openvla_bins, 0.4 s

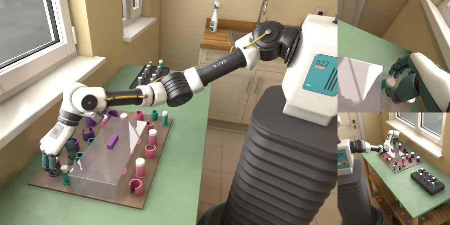R -320 164 699, -5 83 55, -54 44 -71, 28, tips 15 26 125, 24 69 126, 7 68 126, -10 40 66, -22 39 59. Base. Camera 616, 5 -83 -55

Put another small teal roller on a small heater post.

128 134 132 128 128 128 37 128 131 128 128 122 128 128 123 128 128 128 128 128 128 128 128 128 128
